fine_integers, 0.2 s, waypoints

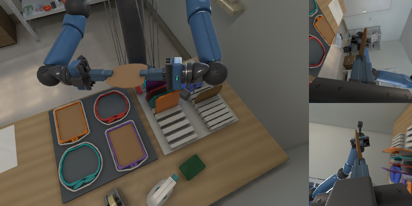R 517 -189 302, 36 93 11, 33 -2 -94, 1. L 560 -78 315, -35 -93 -11, -33 1 94, 1. Base. Camera 901 -142 741, -47 14 -87, 29 96 0
51722,-18940,30212,-14851,361,-5590,117,55960,-7813,31525,15838,-5643,-329,117,0,0,0

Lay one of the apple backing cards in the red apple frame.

51725,-18972,30227,-14850,361,-5583,16,55966,-7831,31514,15840,-5644,-316,1616,3,-15,-1
